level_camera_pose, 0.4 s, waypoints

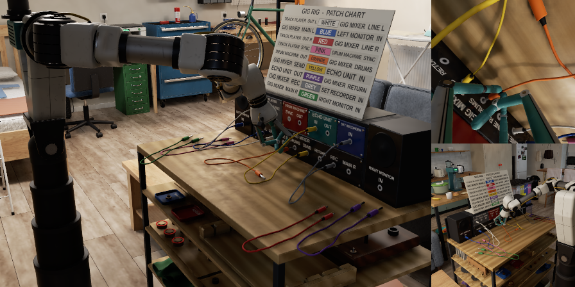R 197 551 1537, 34 92 19, -73 14 67, 28, tips 0 -10 176, -38 -22 122, -6 5 173. Base. Camera 569, -1 31 95, 100 2 0
R549638634534592519427514567028t500500500i500500500m500500500 B500500500

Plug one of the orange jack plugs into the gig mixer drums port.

R551638635535592519427514567013t500502500i500500499m503496497
